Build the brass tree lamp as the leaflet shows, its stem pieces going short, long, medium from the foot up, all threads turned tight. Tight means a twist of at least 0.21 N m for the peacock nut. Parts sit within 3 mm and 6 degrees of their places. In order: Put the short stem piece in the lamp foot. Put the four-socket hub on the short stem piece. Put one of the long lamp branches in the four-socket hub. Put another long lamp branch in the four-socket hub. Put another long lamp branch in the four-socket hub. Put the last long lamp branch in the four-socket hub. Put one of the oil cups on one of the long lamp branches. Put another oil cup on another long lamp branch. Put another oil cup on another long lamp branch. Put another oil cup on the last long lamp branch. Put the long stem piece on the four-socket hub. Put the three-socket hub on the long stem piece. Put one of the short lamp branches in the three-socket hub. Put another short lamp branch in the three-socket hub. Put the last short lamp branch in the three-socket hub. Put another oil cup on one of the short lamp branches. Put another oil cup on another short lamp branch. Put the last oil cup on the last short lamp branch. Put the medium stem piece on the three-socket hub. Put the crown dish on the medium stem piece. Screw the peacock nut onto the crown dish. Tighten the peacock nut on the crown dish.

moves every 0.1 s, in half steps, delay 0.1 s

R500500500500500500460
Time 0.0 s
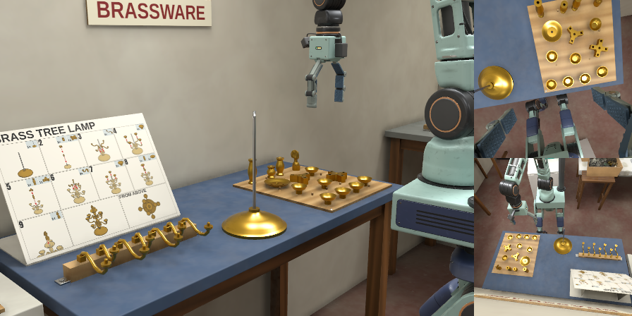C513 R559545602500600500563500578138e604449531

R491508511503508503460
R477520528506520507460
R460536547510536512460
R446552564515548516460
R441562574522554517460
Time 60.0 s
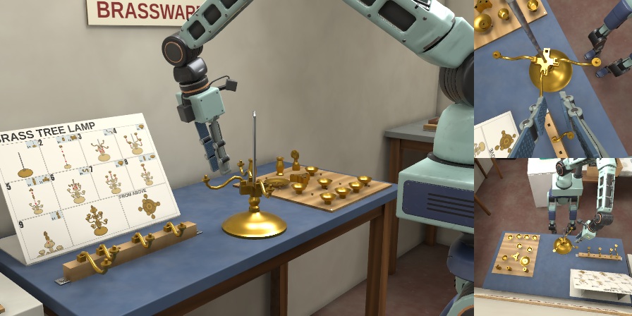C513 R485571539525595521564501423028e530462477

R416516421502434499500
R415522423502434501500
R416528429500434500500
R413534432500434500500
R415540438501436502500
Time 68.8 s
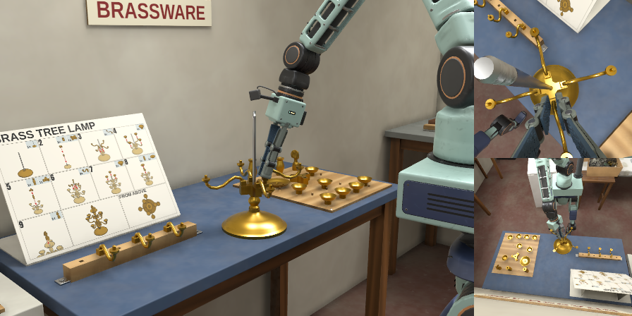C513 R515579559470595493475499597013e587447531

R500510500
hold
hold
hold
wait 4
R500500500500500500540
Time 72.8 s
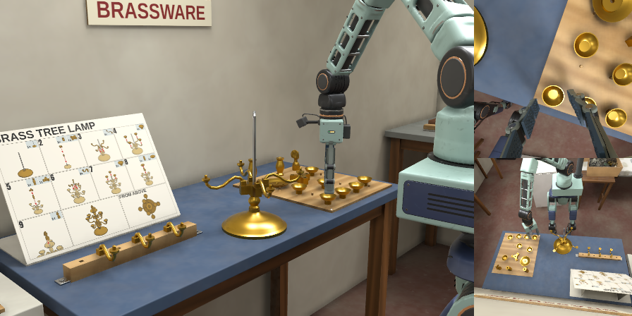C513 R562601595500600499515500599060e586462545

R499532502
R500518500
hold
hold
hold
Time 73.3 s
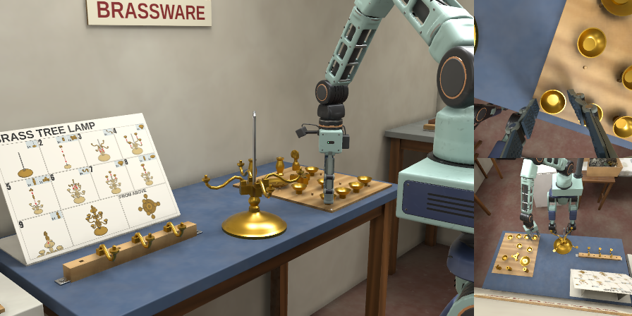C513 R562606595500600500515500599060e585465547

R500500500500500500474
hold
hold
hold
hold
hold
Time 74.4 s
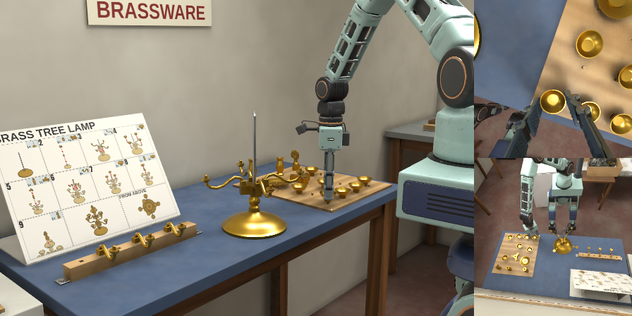C513 R561603595500600500515500599046e586463546

R460460497
R442452494
R423442487
R411436481
R401434477
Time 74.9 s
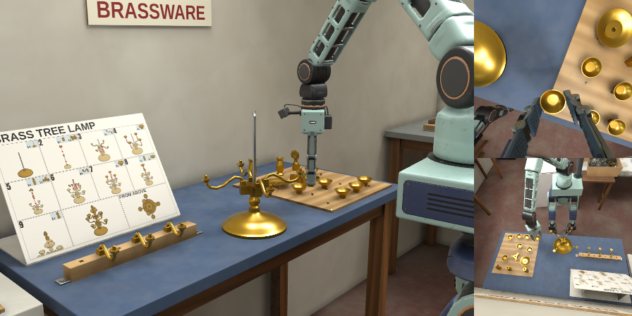C513 R544588593500600500515500599046e579457539

R399440470499500498500
R399446463
R398448457
R400454452502500499500
R401460448
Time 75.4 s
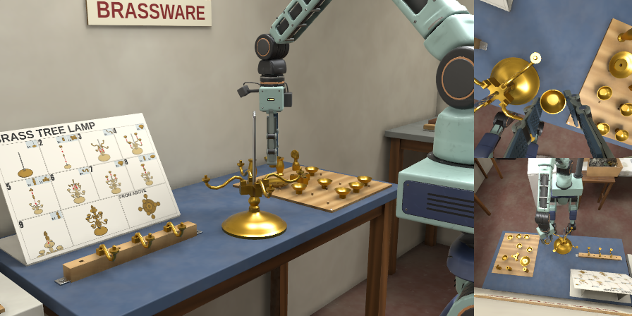C513 R519574584502600500515500599046e569454532

R401468442
R405474434
R406480424
R411488418499500498500
R421498417
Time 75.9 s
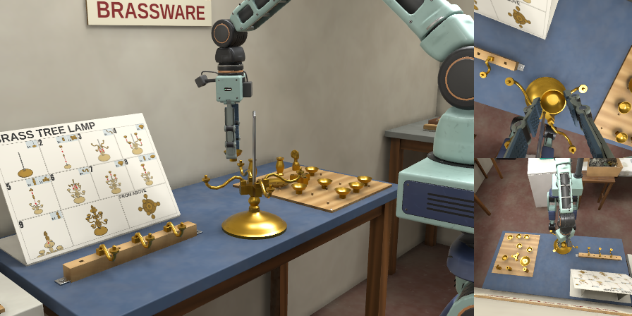C513 R493567567502600501515499599046e557455523

R431506416
R451508433
R467508453
R485506477
R496502493
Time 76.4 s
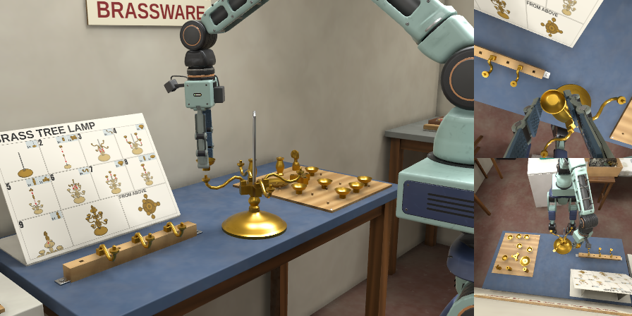C513 R479569549503600501515499599046e547457515

hold
hold
R502502499
R501506498
R502508499500498500500
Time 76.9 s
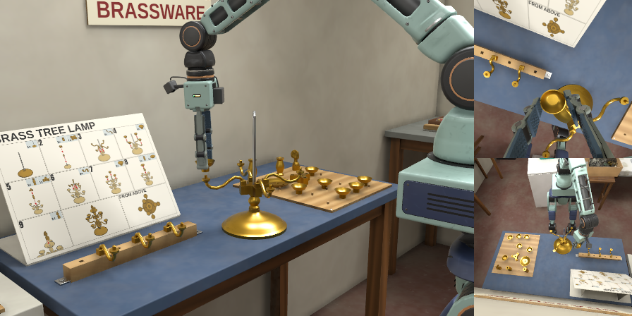C513 R479569549503600500515499599046e547457515

R502508499
R502508499
R502508499
R502508499
R500508500
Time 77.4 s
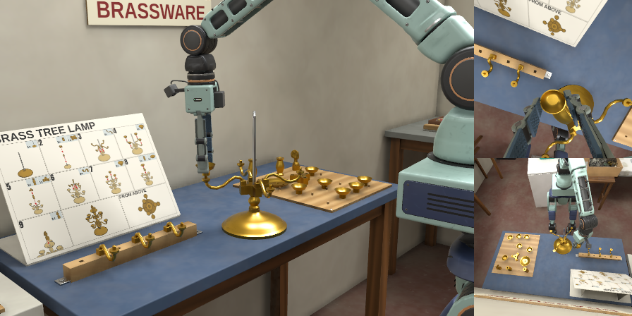C513 R479571549503600500514499599046e547458515

R500508500
R500508500
R502508499
hold
hold
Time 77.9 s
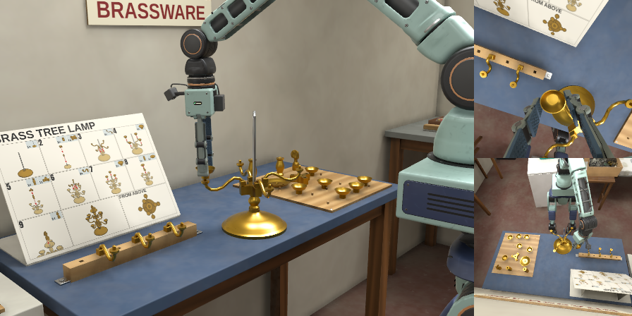C513 R479573549503600500514499599046e546458516

hold
R501500502500500500514
hold
hold
hold
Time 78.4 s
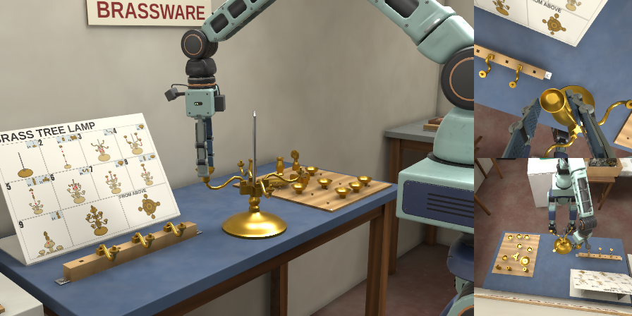C513 R479573549503600500514499599058e546458516

R499496498
R499478498
R501462502
R508468514
R521482529
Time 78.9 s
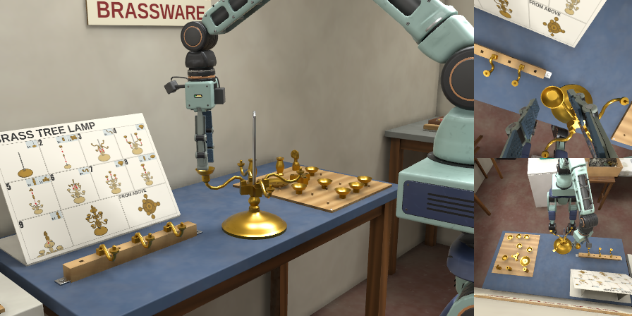C513 R479568549503600501514499599060e548457515

R537494547
R552498562
R564504575
R575508582
R583514584
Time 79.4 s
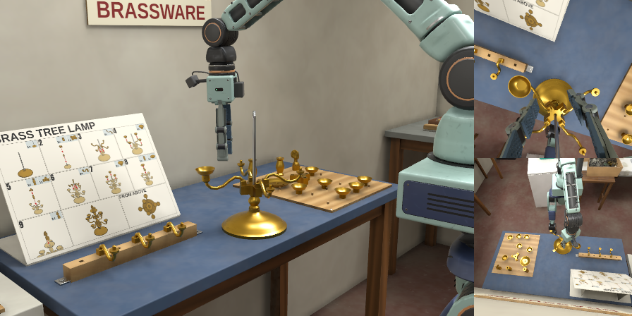C513 R492567565503600500514499599060e554455520

R587518581
R589520576501500502500
R593526573
R597528567
R599534560
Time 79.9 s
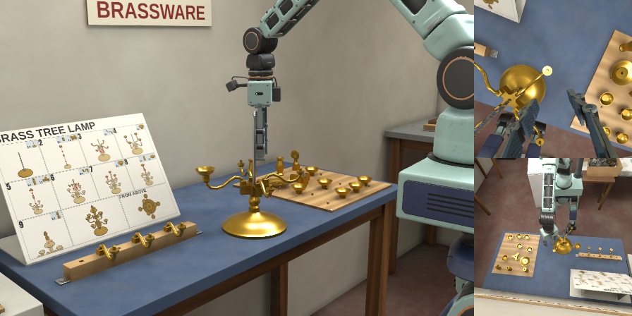C513 R517573585501600500514500599060e566454530

R599538554500502500500
R601542545
R603544538500500500500
R603546532
R603550530
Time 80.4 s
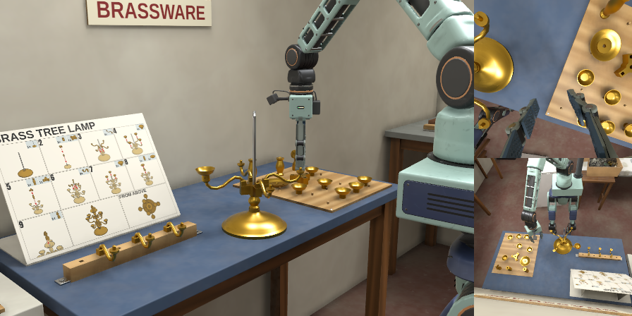C513 R545584597501600499515500599060e578457538

R602550528500500500500
R599546531
R590540536
R569530534
R543518527
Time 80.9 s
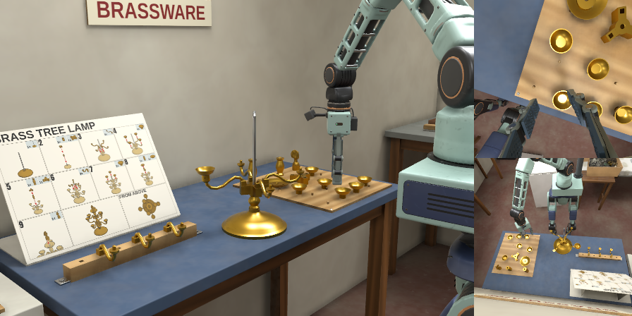C513 R571596606500600499514501599060e590462547

R522506517
R507502504500500500500
hold
hold
R498518501
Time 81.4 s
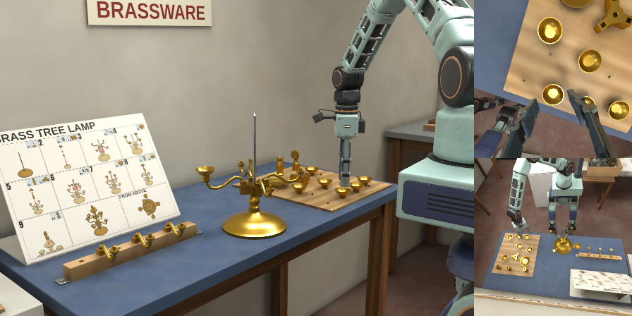C513 R575598608500600499514501599060e594465549

R496534501
R498538501
R500530500
R500518500502502501500
R500506500
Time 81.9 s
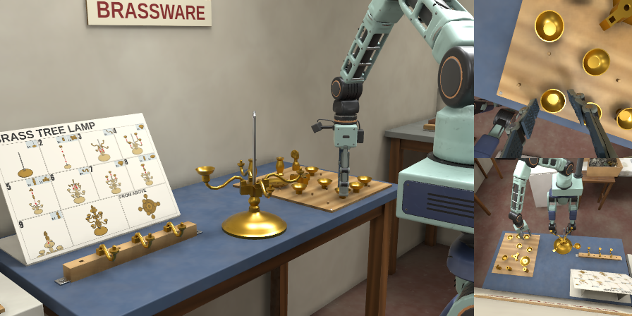C513 R575605608500600499515501599060e593469552

R500500500500500500500
hold
R500500500
R500500500500500500474
hold
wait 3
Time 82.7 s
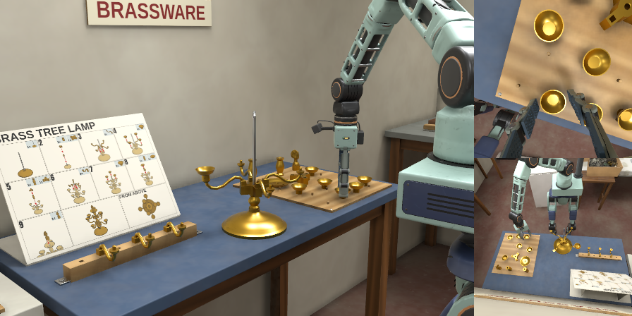C513 R575606608500600500515500599060e593470552

hold
hold
hold
R500498500
R500490500
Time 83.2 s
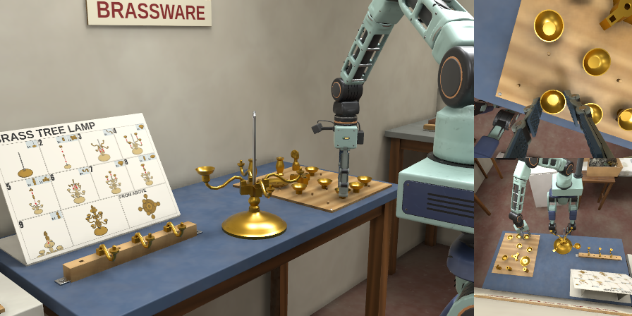C513 R575606608500600499515500599046e593470552

R499480498
R495472491500506500500
R489466483500516500500
R480456468498524501500
R470446457498532501500
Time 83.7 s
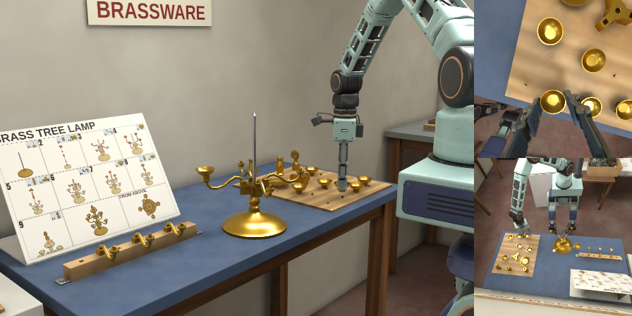C513 R572598605500600500525500597046e591463547

R460436441498540501500
R452428429498546501500
R446426424496550501500
R442430423496552501500
R435438423496552501500
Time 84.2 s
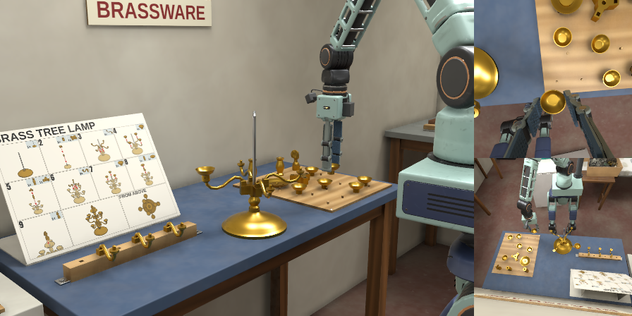C513 R561581589499600499560501580046e585449533

R431444422496552501500
R427456424498552501500
R431472429498548501500
R446486443498538501500
R461494459498526501500
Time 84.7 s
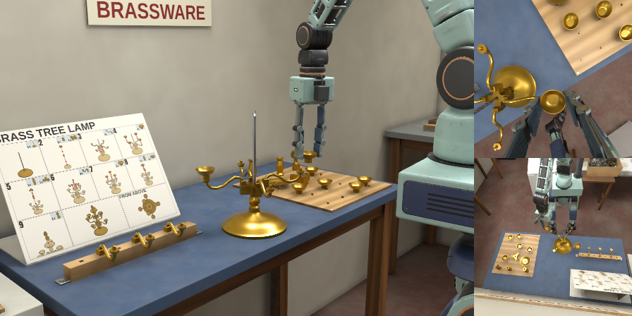C513 R542569569498600499589502545046e578439514

R479498479499514502500
hold
hold
hold
hold
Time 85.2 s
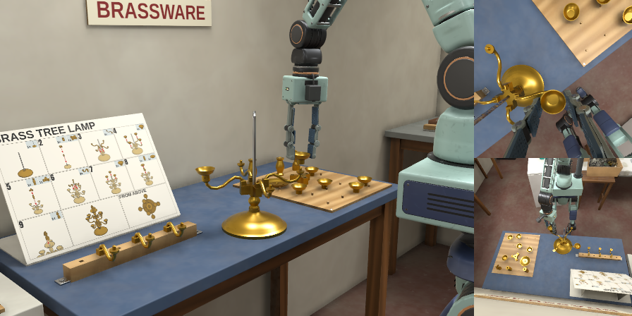C513 R538568565497600499593503537046e576438511

R500504500
R500508500
R500510500
R500508500
R500508500
R500508500
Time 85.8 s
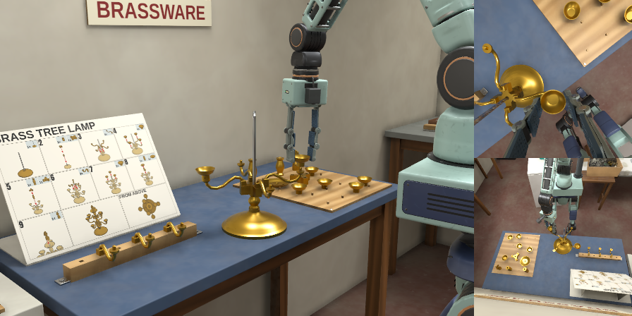C513 R538570565497600499593503537046e575439512

R500508500
R500508500
R500508500
R500508500
R500506500
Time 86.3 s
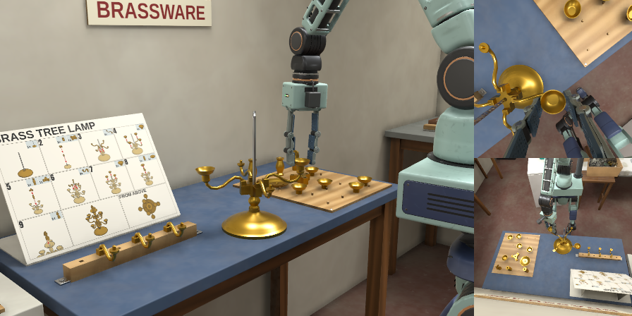C513 R538573565497600499593503537046e574439513

hold
hold
R500500500500500500514
hold
hold
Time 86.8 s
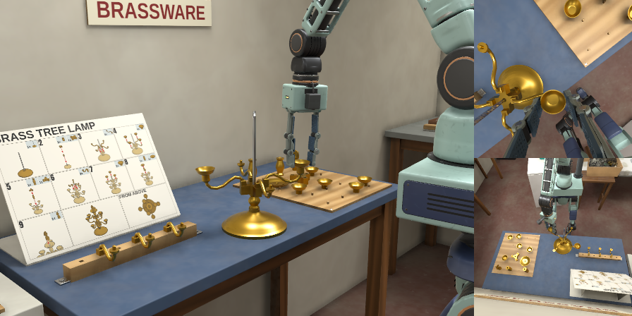C513 R538573565497600499593503537048e574440514

hold
R500496500
R500478500
R501462504
R503466518
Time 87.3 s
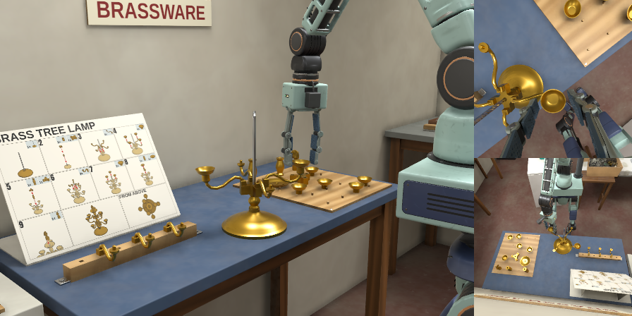C513 R538571565497600499593503537060e575439513

R505482536499502498500
R506498557499504498500
R507508573499506498500
R510518591499508498500
R510530603500508500500
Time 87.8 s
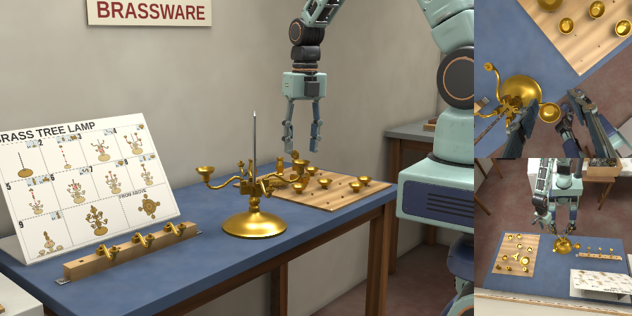C513 R540567576498600499594502534060e575441517

R510546605502508499500
R510556597502508499500
R508568591501508498500
R506578584502510499500
R504582576504510499500
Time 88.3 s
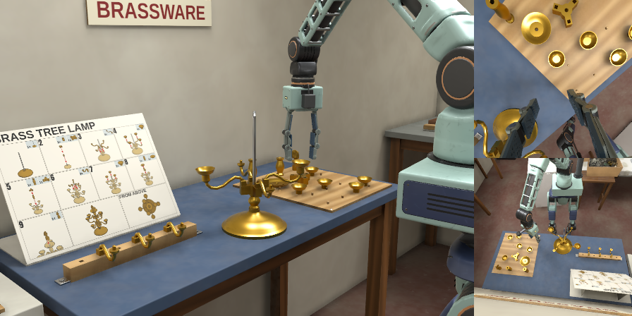C513 R543580603500600498596501527060e570459537

R505576567504508499500
R505556553502506499500
R503538539
R502518520
hold
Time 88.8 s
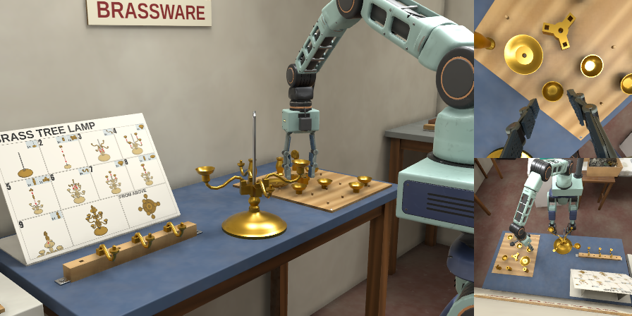C513 R545597619501600498598500521060e568479550

hold
hold
R498516501502502499500
R498534501
R500538500
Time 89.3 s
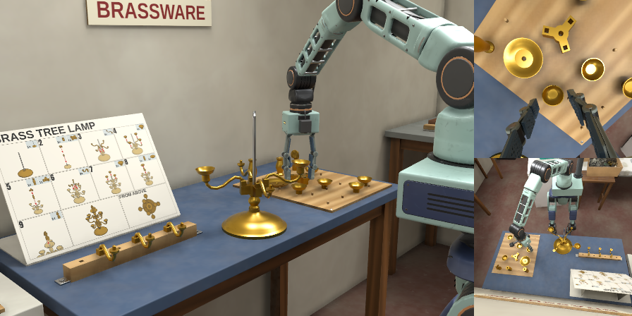C513 R545599620500600499598500520060e568480550

R501530502
R500516500
hold
hold
R500500500
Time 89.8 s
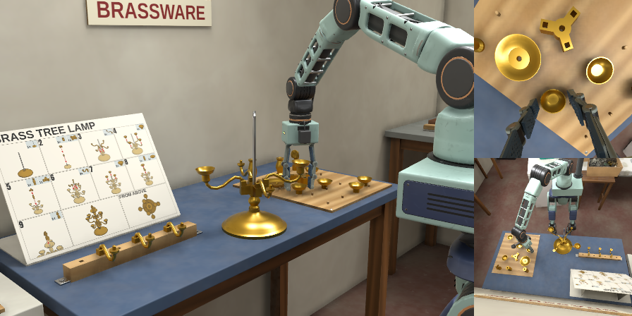C513 R545606620501600499598500520060e567484552

R500500500500500500474
hold
R500500500
hold
hold
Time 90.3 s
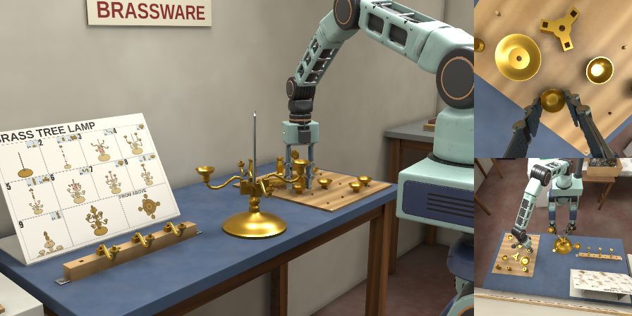C513 R545606620501600499598500520046e567484552

hold
R500498500
R500490500
R498480499
R488466493500510500500
R474454483500522500500
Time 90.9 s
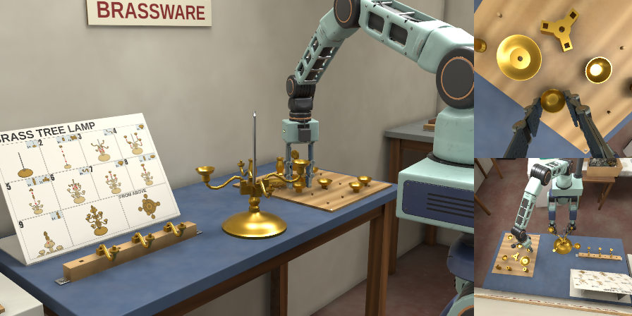C513 R544603619500600500598500519045e566481550

R457442469499534498500
R444434460499542498500
R436432454499544498500
R431432452498546499500
R432434447498548499500
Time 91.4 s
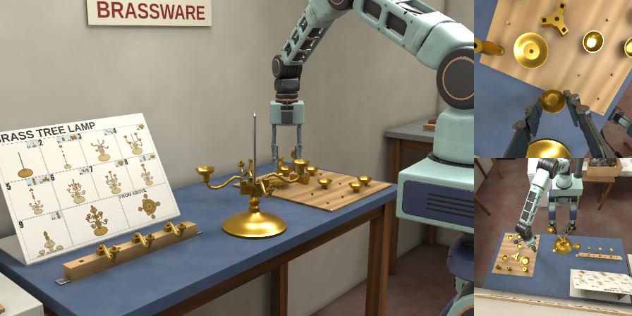C513 R532588611501600500599499488045e560472541

R432438445498548499500
R430444441498548499500
R427452438498548501500
R428466440498546501500
R433476443498544499500
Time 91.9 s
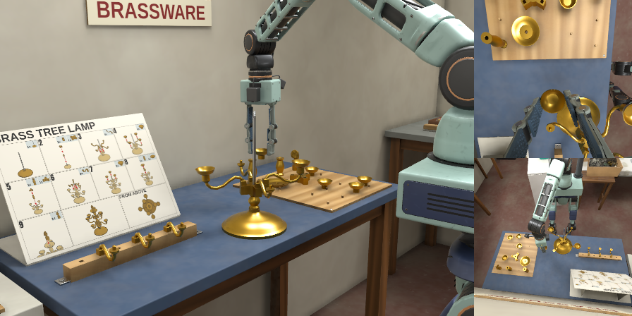C513 R513572597502600498584497446045e550464528

R447488455499534498500
R464496469500522500500
R483498486501510502500
R495500497498504501500
hold
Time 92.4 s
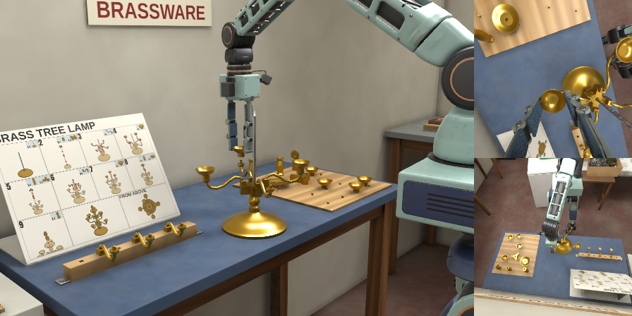C513 R500569586502600497567497426045e545464520

R500500500500500500500
hold
hold
hold
R500504500
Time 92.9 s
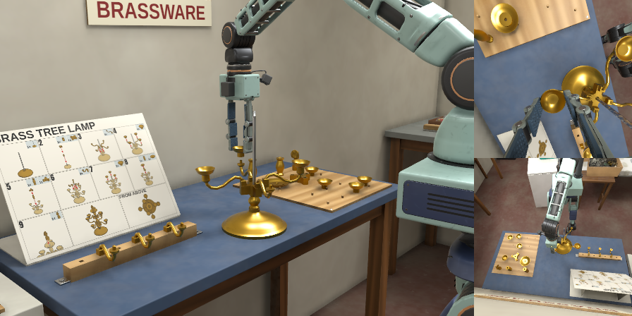C513 R500569586502600497567496426045e545464520

R502508499501500502500
R502510499
R500510500
R500508500498500501500
R500508500
